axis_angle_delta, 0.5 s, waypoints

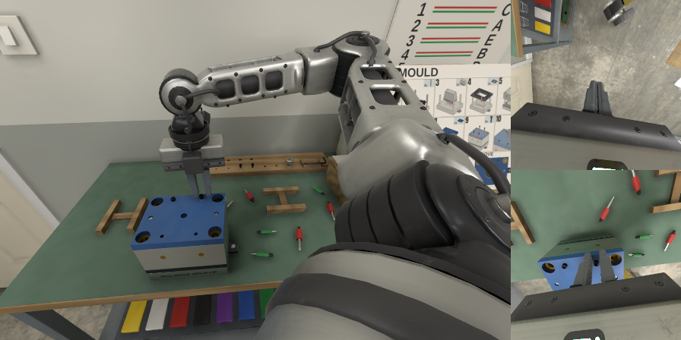R 385 -276 139, 0 0 -100, -70 -72 0, 15. L 336 260 222, 1 0 -100, -71 70 -1, 0. Base. Head -54 36. Camera 91 -70 445, 47 -65 -59, -81 -59 0

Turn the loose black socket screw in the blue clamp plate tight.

right position: -2.0 1.1 0.0; rotation: 0.00 -0.01 1.00 10.4
left position: 0.0 0.0 0.0; gripper: 0.5
base: 0.0 0.0 0.0
